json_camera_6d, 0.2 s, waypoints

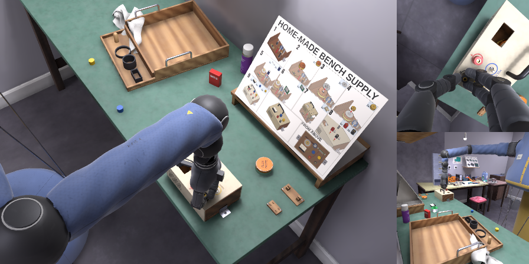R 17 179 1183, -1 60 80, 39 -73 55, 4, tips 0 -14 177, 15 14 178, -15 11 178. Base. Camera 1159, 0 -59 -80
{"arm": {"position": [0.017, 0.179, 1.183], "rotation": [-0.919, -0.320, 0.232, 0.395, -0.734, 0.552], "gripper": 0.004, "thumb": [0.000, -0.014, 0.177], "index": [0.015, 0.014, 0.178], "middle": [-0.015, 0.011, 0.178]}, "base": [0.000, 0.000, 0.000]}

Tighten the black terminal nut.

{"arm": {"position": [0.015, 0.177, 1.185], "rotation": [-0.369, -0.748, 0.552, 0.929, -0.293, 0.225], "gripper": 0.000, "thumb": [0.000, -0.004, 0.173], "index": [0.015, 0.008, 0.176], "middle": [-0.015, 0.007, 0.176]}, "base": [0.000, 0.000, 0.000]}
